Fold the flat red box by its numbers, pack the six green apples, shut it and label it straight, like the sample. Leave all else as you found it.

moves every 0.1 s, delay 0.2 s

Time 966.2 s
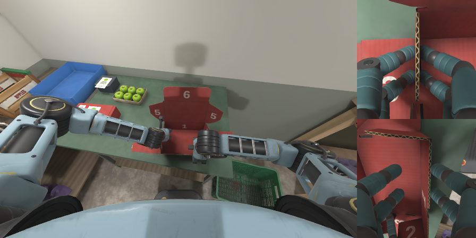C555 R523636298502597524496525403036t519473630i519526631m481527631r481474631e597591276 L479653330505584555600500492000t519507629i519493628m481493629r481507629e412566295 E500555

R514495511499462490500i500501500r500499500
R515497513499457489500i500501500r500499500
R516498514499455488500
R516498514499455488500
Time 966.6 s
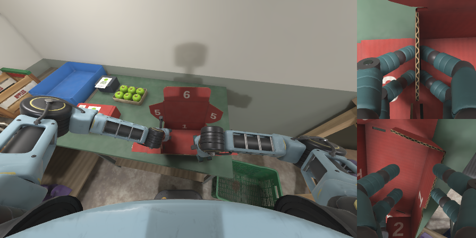C555 R527633301502597525531523408039t519472630i519528631m481528631r481472631e602585278 L479653330505584554600500492000t519507629i519493628m481493629r481507629e412566295 E500555

R516498514498455488500t500499500i500501500m500501500r500499500
R516498514498455489500 Lt500497499m500511495r500488494
R517498514499454489500i500502500m500502500r500498500
R517498514499454489500i500501500
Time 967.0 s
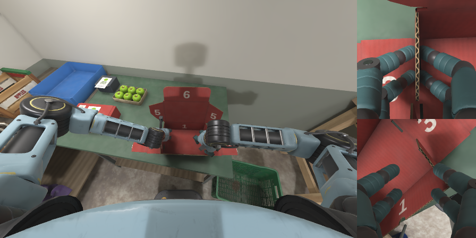C555 R532633306503597525576514437040t519472630i519528631m481528631r481472631e606578278 L479653330505584554600499492000t519507629i519493628m481493629r481507629e412566295 E500555

R516498513499457489500
R511498510499469492500
hold
hold
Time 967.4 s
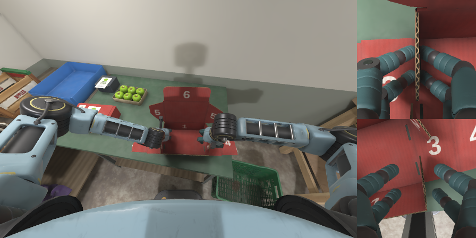C555 R537632311502597525599502483042t519471630i519529631m481530631r481470631e610572277 L479653330505584554600500492000t519507629i519493628m481493629r481507629e412566295 E500555

R500500500
hold
hold
R504516508500498500500t500498500i500502500m500502500r500498500 Lt500495498i500511495m500513493r500485492
R507531516500496500500t500497500 Lm500514492
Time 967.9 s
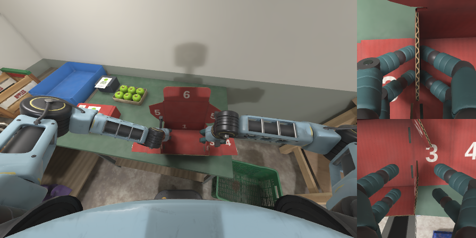C555 R538632312502597524600500493042t519471630i519529631m481530631r481470631e610572277 L479653330505584554600500492000t519507629i519493628m481493629r481507629e412566295 E500555

R508542520500496500500i500502500
R507542518500497500500t500500501i500499500m500499500r500501500e495509501
R504535513501498500500t500505500i500492499m500493499r500507499
R501526508t500504500i500497500m500496500r500504500
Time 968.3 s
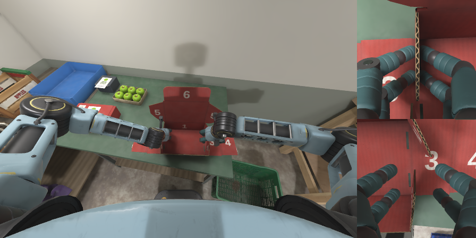C555 R540642317501597524600500496046t519469630i519531631m481531631r481469631e609575276 L479653330505584554600500492000t519507628i519493628m481494629r481507629e412566295 E500555

R498515503t500504499i500494499m500494499r500506499
R497507501t500503501i500498501m500497501r500503501
R496502500t500503500i500495500m500495500r500505500
R495500500t500503501i500497501m500497501r500503501
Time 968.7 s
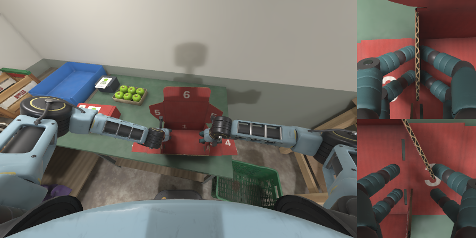C555 R540650319501597524600499497036t519473630i519526630m481526630r481474630e607577277 L479653330505584554600500492000t519507628i519493628m481494629r481507629e412566295 E500555

R495500500t500502500i500498500m500498500r500502500
R495500500t500506499i500492498m500492498r500508498
R496500499t500510497i500485495m500485495r500515495
Rt500510497i500485495 Lr500484491
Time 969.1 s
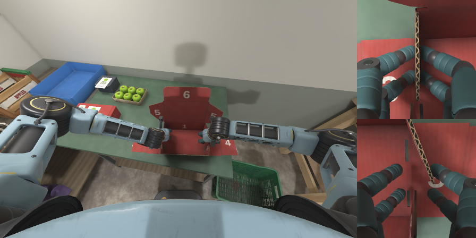C555 R539651320501597525600500497030t519476631i519523631m481523631r481477631e606578278 L479653330505584554600500492000t519507628i519493628m481494629r481507629e412566295 E500555

R499499498t500510497i500485495m500486495r500514495
R500499497t500504499i500493498m500495499r500506499
Rt500503499i500494498m500495499r500505499
R499500498t500499500i500500501m500499500r500501500
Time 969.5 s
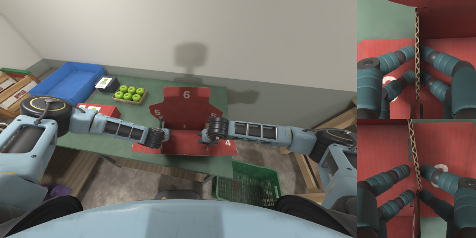C555 R538651319501597525600500497004t519488628i519508626m481508626r481492626e606578278 L479653330505584554600500492000t519507628i519493628m481493629r481507629e412566295 E500555

R498500499t500502499i500496498m500494497r500506497
hold
R498500500t500506499i500492497m500490497r500509497
R498500500
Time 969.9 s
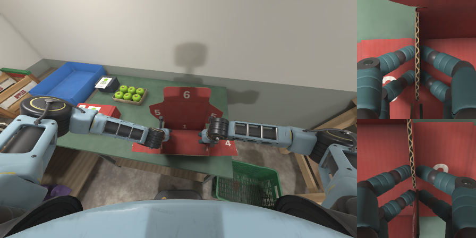C555 R538651319501597525600500497001t519489627i519506626m481508627r481492627e606578278 L479653330505584554600500492000t519507628i519493628m481493629r481507629e412566295 E500555

Rr500509497
Rm500491496
hold
R499501500
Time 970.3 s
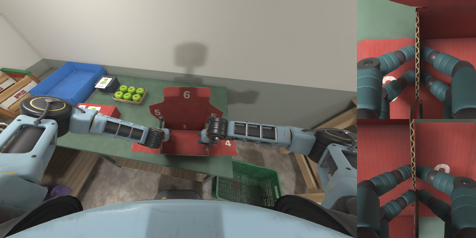C555 R537651319501597525600500497000t519490628i519505627m481507628r481493627e606578278 L479653330505584554600500492000t519507628i519493628m481493629r481507629e412566295 E500555

R497506502r500510495
R496512504
R497516505m500490495 L499503500
R498518504 L499502500t500497499i500508497m500511495r500488494
R500518502 L500501500t500499500i500503499m500504498r500496498
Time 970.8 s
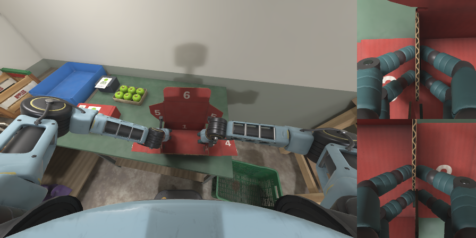C555 R536652320501597525600500497000t519490628i519505626m481507628r481493627e604579279 L479653330505584555600500492000t519507628i519493628m481493629r481507629e412567295 E500555

R500516500i500494498 L500500501t500501500i500499500m500499500r500501500
R500512499 Lt500503500i500497500m500497500r500503500
Rm500491496r500509496 L500499501t500501500i500499500m500500499r500500499
L499496499499499500500t500502500i500498500m500499500r500502500
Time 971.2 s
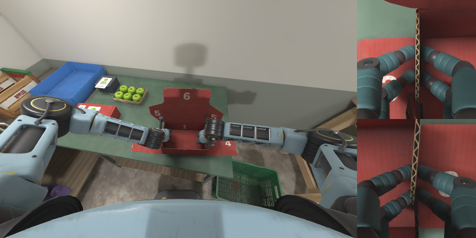C555 R536656321501597525600500497000t519491628i519505626m481507627r481493627e603581279 L479653330505584555600500492000t519508629i519492628m481492629r481509629e412567295 E500555

L499492497498499500500t500506500i500494500m500494500r500506500
L498487494496499500500t500508501i500491501m500491501r500509501
Ri500493497 L498483492495499500500t500508502i500491502m500490502r500509502
L497480491495499501500t500509502i500491502m500490501r500509501
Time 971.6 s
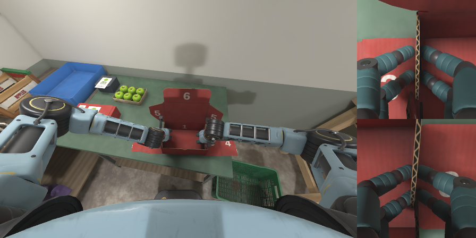C555 R536656321501597525600500497000t519491628i519505626m481508627r481493627e603581280 L479652329504584553600500492008t519513629i519488628m481489629r481512629e411565295 E500555

L497479491494499501500t500508501i500491502m500491501r500509501
L497479491494498501500t500507500i500492501m500493500
L498480490494498500500t500506500i500493500m500494500r500506500
L497480491494498500500t500505500i500495500m500495500r500505500
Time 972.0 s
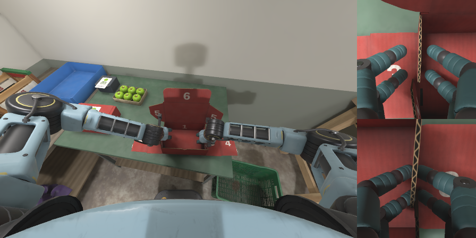C555 R536656321501597525600500497000t519491628i519505626m481508627r481493627e603581280 L478645326503588548600500494029t519523631i519478631m481478631r481522631e408561294 E500555

L497480490494498500500t500506500i500494500m500494500r500507500
L496480491494497500500
L495483492494494499500t500505500i500494500m500494500r500506500
L493487494493487496500e492491496
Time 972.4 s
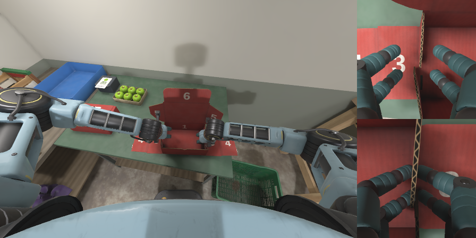C555 R536656321501597525600500497000t519491628i519505626m481508627r481493627e603581280 L477638323502591542600499496042t519529631i519471631m481472631r481529631e406557293 E500555

L490492496492480494500t500505500i500494500m500494500r500505500
L486498498491471491500
L483503500491463489500t500505500i500495500m500495500r500505500
L480507502491458488500
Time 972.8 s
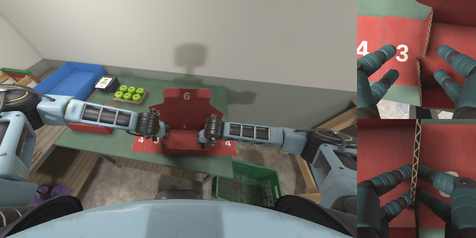C555 R536656321501597525600500497000t519491628i519505626m481508627r481493627e603581280 L474634321501594535599494513052t519534631i519466631m481466631r481534631e402555292 E500555

L480508503491456488500t500505500i500495500m500495500r500505500
L480508503491455489500r500504500
L480508503491455490500t500505500i500494500m500494500r500506500e490508490
L480508502491455492500e490504491
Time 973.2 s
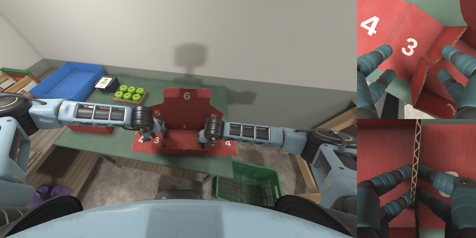C555 R536656321501597525600500497000t519491628i519505626m481508627r481493627e603581280 L468636321500597525580485559062t519539631i519461631m481462631r481538631e397559287 E500555

L480508502491455493500t500505500i500495500m500495500r500505500
L480508502491454494500
L481508503492457495500
L487506502494469496500
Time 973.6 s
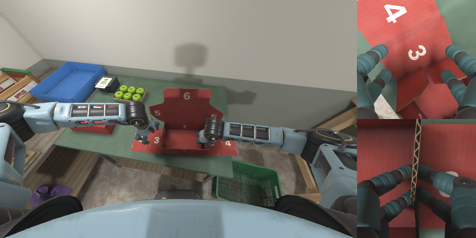C555 R536656321501597525600500497000t519491628i519505626m481508627r481493627e603581280 L461639321500599514537487592072t519544631i519456631m481456631r481544631e394561284 E500555

Lr500501500
L498501500
hold
hold
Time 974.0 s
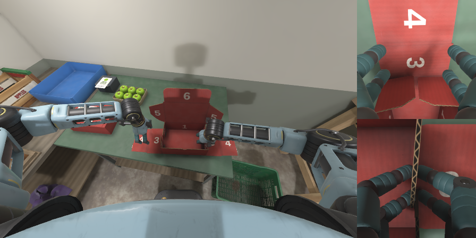C555 R536656321501597525600500497000t519491628i519505626m481508627r481493627e603581280 L456641322501600507503493600075t519546631i519455631m481455631r481545631e393562282 E500555

R501509498503500500500t500511495i500484491m500482490r500517490 L513514501497500500500t500502500i500498500m500497500r500502500
R501509498505500500500t500516491i500476484m500474483r500525483 L527527502494501501500t500503500i500497500r500503500
R501508497508500500500t500517491m500473483r500526483 L541530502494501501500
R501508497508500499500 L549523500496501500500t500503500i500496500m500496500r500504500
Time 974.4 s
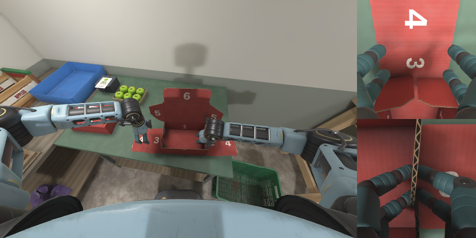C555 R536656321501596526600500497000t519491628i519505626m481507627r481494626e604581279 L458643322501600505503495600076t519547631i519454631m481454631r481546631e397564285 E500555

R501507497508500499500i500476483 L552515498498500500500m500497500
R501507497508500500500 L551510497t500504500i500495500m500495500r500504500e541510520
L548508497r500504500
L545507497t500504500i500495500m500495500r500506500
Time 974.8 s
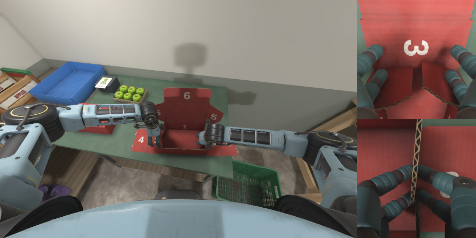C555 R536656321502594533600499497000t519492627i519505627m481507626r481495626e604582278 L474651322500600500503500600083t519550631i519451631m481451631r481549631e411570293 E500555

L538504497i500497500m500495500
L527502498t500499500i500501500m500498500r500502500
L500499499i500501500
L474496501t500496500i500504500m500504500r500496500
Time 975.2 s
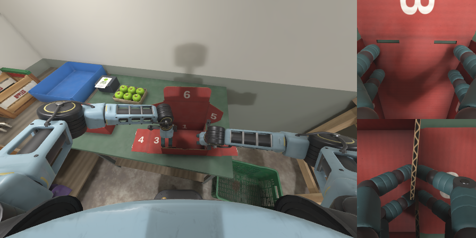C555 R536655321501593536600500497000t519492628i519505627m481507626r481495626e604582277 L488653321500600500504500600091t519554631i519446631m481446631r481554631e421572297 E500555

L452492502t500496501i500505501m500504501r500496501
L442488502501501499500t500488501i500517501m500517501r500483501
L443487501501506497500t500479500i500531498m500531499r500469499
L449488501502512494500t500477498i500534495m500534496r500466496
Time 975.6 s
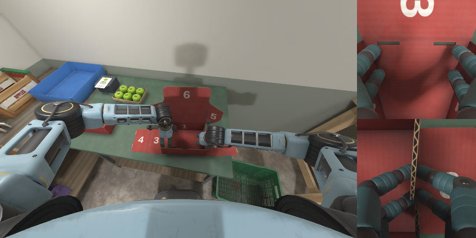C555 R536655321501593536600500497000t519492628i519505627m481507626r481495626e604582277 L480651321500600500504500600083t519549631i519450631m481449631r481551632e411569293 E500555

L457489501504519491500t500479496i500531492m500533492r500467492
L464491501505525488500t500507500i500488501m500489500r500511500
L469493500506530486500t500515501i500477503m500478502r500522502
L471494500507532485500t500506502i500485504m500485503r500515503
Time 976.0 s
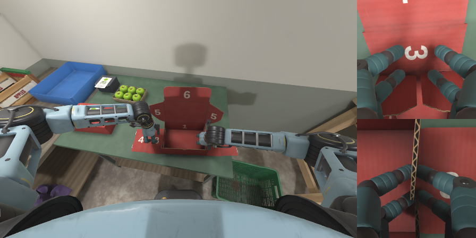C555 R536655321501593536600500497000t519492628i519505627m481507626r481495626e605581277 L463647322508600503519495598023t519524629i519485627m481484628r481516628e395565283 E500555

L472495501509533484500t500505500i500489500m500489500r500511500
L473495501510532484500t500499500i500498500m500498500r500502500
L473496501511532484500m500498500r500502500
L473497501512532484500i500501500m500501500r500499500
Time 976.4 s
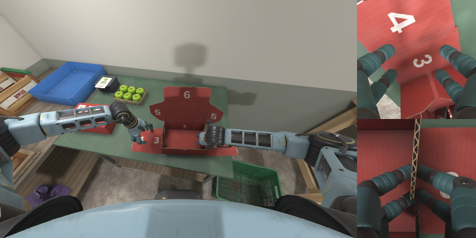C555 R536655321501593536600500497000t519492628i519505627m481507626r481495626e605582277 L453645322528596505551481584055t519536631i519465631m481465631r481535631e384563271 E500555

L474498501513531484500t500492499i500512498m500512498r500488498
L474499501515531484500t500495500i500505500m500505500r500495500
L475500501516530484500t500498500i500501500m500501500r500499500
L475501501517530484500t500492499i500511498m500511498r500489498
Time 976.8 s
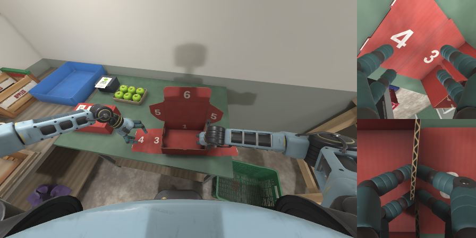C555 R536655321501593536600500497000t519492628i519505627m481507626r481495626e605582277 L445644322547588503572460557049t519533631i519468631m481468631r481532631e380563262 E500555

L476502501518529484500t500497500i500502500m500502500r500498500
L477502501518527484500t500492499i500513498m500513498r500487498
L482502501516522486500t500500501i500499501m500499501r500501501
L487501501512517490500i500498501m500498501r500502501
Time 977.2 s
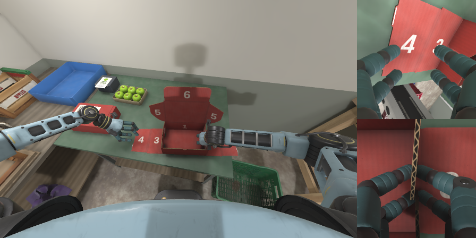C555 R536655321501593536600500497000t519492628i519505627m481507626r481495626e605582277 L436644323563577500576438521037t519528630i519474630m481474630r481526630e379566259 E500555

L493501500507510494500
hold
hold
hold
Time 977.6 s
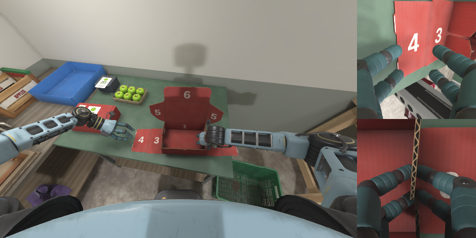C555 R536655321501593536600500497000t519492628i519505627m481507626r481495626e605582277 L432645323572570498570428499038t519527631i519474631m481474631r481526631e380568260 E500555

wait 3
L502499499
Le500496502
hold
hold
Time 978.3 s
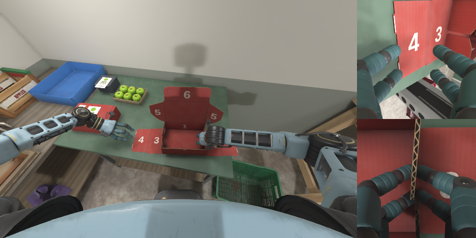C555 R536655321501593536600500497000t519492628i519505627m481507626r481495626e605582277 L432645323572569497569428498038t519528631i519473631m481473631r481527631e380567260 E500555

hold
hold
L504507503500493503500
L507514506500485505500
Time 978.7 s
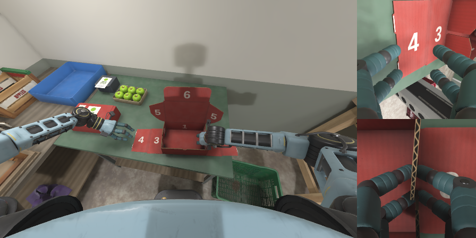C555 R536655321501593536600500497000t519492628i519505627m481507626r481495626e605582277 L432645323572569497569428498038t519528631i519473631m481473631r481527631e380567260 E500555

L509519508499480507500
L509519508500479507500
L508516506500484506500
L507512503
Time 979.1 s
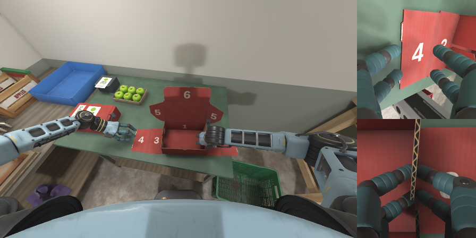C555 R536655321501593536600500497000t519492628i519505627m481507626r481495626e605582277 L434650326566574510573433512038t519528631i519473631m481473631r481527631e379567259 E500555

L507507501
L507503500
L508502499
L509501499
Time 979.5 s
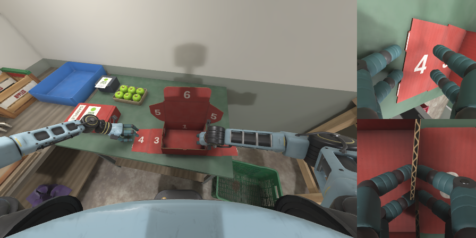C555 R536656321501593536600500497000t519492628i519505627m481507626r481495626e605582277 L436653327563576516574435518037t519528631i519474631m481474631r481527631e380568260 E500555

L508501499500500499500i500497501m500497501
L507500499500500497500
L507500498501500494500i500497501m500497501
L507500498502500492500i500497500
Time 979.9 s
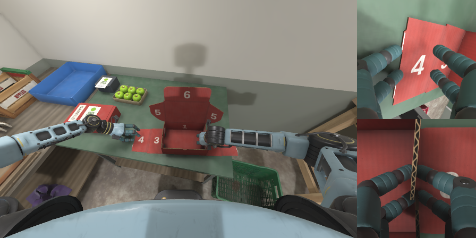C555 R536656321501593536600500497000t519492628i519505627m481507626r481495626e605582277 L438653327563576516574435518038t519528631i519474631m481473630r481527631e380568260 E500555

L505501498503500489500
L505501498503500488500
L505499498502500489500i500501500m500501502
L506498498502500492500
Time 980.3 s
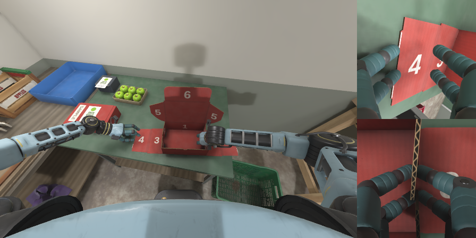C555 R537656321501593536600500497000t519492628i519505627m481507626r481495626e605582277 L438652327570569517567428516040t519528631i519472631m481471630r481527631e380570259 E500555

L506496498501500493500m500503502
L507495498501500494500
L506493498501500493500m500506501
L506491498502500491500m500509500
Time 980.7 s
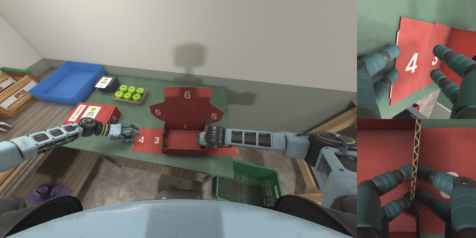C555 R537655321501593535600500497000t519492628i519505627m481507626r481495626e605581277 L438651327575564518562423515039t519528631i519472631m481466632r481527631e380570258 E500555

L507486498503501488500m500512499
L508482498503503487500m500515498
L513478498502507488500m500519498
L518476498501511489500m500522497
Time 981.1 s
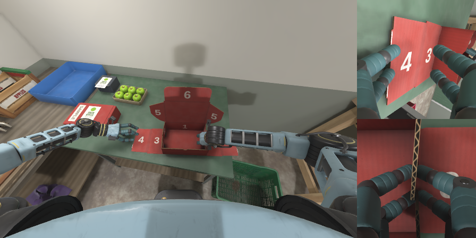C555 R537655321501593535600500497000t519492628i519505627m481507626r481495626e606581277 L438647327581556518555417512039t519528631i519473631m481461633r481527631e380571256 E500555

L524476498501514490500m500524497
L526481499500514492500m500524496
L513494500500512499500m500519497
L495509500499509506500i500493502
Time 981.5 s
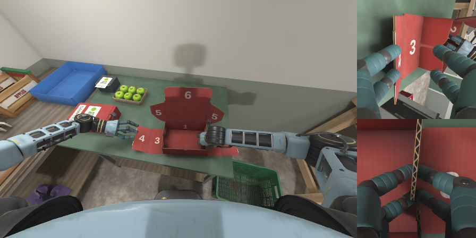C555 R537656321502593536600499497000t519492628i519505627m481508626r481495625e606581277 L442639326587548507548413504032t519528631i519479629m481475631r481527631e381572259 E500555

L481521501500506513500i500488503m500509498
L476527500500505516500i500485504m500506498
L480524500500504515500i500486503m500501499
L486517500500503512500i500496501m500490502
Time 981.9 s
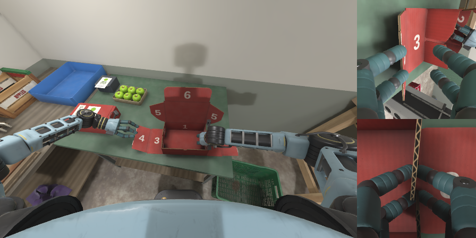C555 R536656321501594535600500497000t519492628i519505627m481508626r481495625e605582277 L438644326581558499558419499038t519528631i519474631m481485629r481527631e382572262 E500555

L492510500i500502500m500488503
Li500504499m500490502
hold
Lm500497500
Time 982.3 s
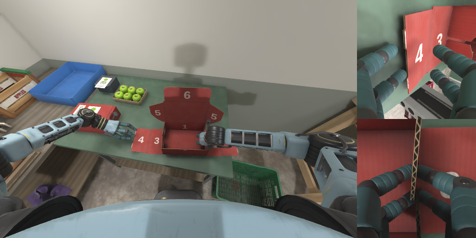C555 R536656321501593535600500497000t519492628i519505627m481508626r481495625e605582277 L434649326575566497566425498041t519528631i519471632m481475631r481527631e383572264 E500555

hold
hold
L504504491500500502500
L507508483500500503500
L508509480500499503500
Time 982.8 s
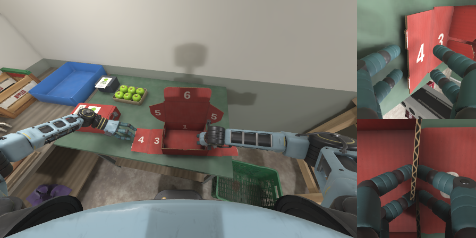C555 R536656321501594535600500497000t519492628i519505627m481508626r481495625e605582277 L434649326574567497567426498039t519528631i519472631m481473631r481527631e382572263 E500555

L508508482500499502500
L511506488
L515503494500500501500e501499503
L519501498e502498505
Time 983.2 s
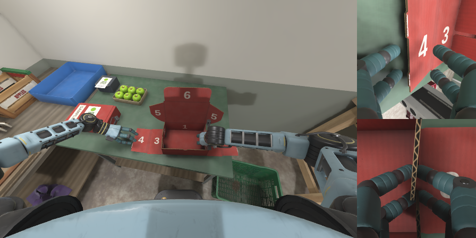C555 R536656321501593535600500497000t519492628i519505627m481508626r481495625e605582278 L437652320572569498569428498039t519528631i519472631m481473631r481527631e381571260 E500555

L521497498
L523486496500500496500
L525472495500500492500
L524458494499500485500
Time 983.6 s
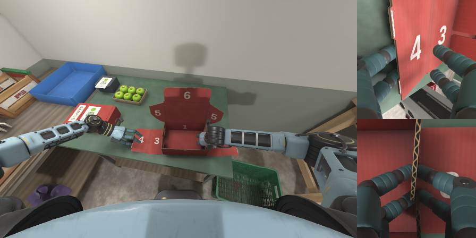C555 R536656321501594535600500497000t519492628i519505627m481508626r481495625e605582277 L443652319573569498569427498039t519528631i519473631m481472631r481527631e381571261 E500555

L523449494499500479500
L525445494499500474500
L529446495499500471500
L536451496499500470500i500501500m500501500
